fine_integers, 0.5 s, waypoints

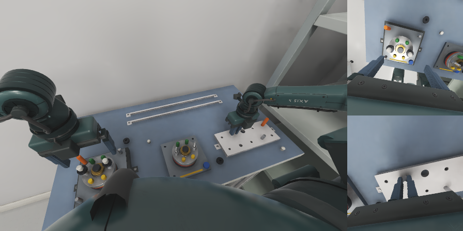R 356 -391 34, 0 0 -100, -1 -100 0, 12. L 330 134 190, 0 -1 -100, -1 -100 1, 107. Base. Camera 104 -25 532, 64 -21 -74, -32 -95 0
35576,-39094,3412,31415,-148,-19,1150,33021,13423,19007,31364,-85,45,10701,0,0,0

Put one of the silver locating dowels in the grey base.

35070,-37220,8376,31398,-150,-21,49,33011,13336,18987,31336,-54,-63,10701,48,33,-2
